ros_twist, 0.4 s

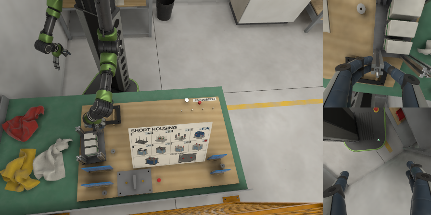R 128 -222 789, 0 0 -100, 100 0 0, 126, tips 0 -75 146, 12 74 147, -12 74 147. L 493 331 965, 0 -1 -100, 58 -81 1, 18, tips 0 18 145, 12 -17 146, -12 -17 146. Base. Camera 717 747 2075, -40 -12 -91, -41 91 7

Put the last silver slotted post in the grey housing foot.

right_twist: {linear: {x: 0.000, y: 0.000, z: 0.000}, angular: {x: 0.00, y: 0.00, z: 0.00}}
right_gripper: {position: 0.126}
right_thumb: {thumb_x: 0.000, thumb_y: 0.000, thumb_z: 0.000}
right_index: {index_x: 0.000, index_y: 0.000, index_z: 0.000}
right_middle: {middle_x: 0.000, middle_y: 0.000, middle_z: 0.000}
left_twist: {linear: {x: 0.001, y: 0.001, z: -0.003}, angular: {x: 0.00, y: 0.00, z: 0.00}}
left_gripper: {position: 0.003}
left_thumb: {thumb_x: 0.000, thumb_y: 0.000, thumb_z: 0.000}
left_index: {index_x: 0.000, index_y: 0.000, index_z: 0.000}
left_middle: {middle_x: 0.000, middle_y: 0.000, middle_z: 0.000}
cmd_vel: {linear: {x: 0.000, y: 0.000}, angular: {z: 0.000}}
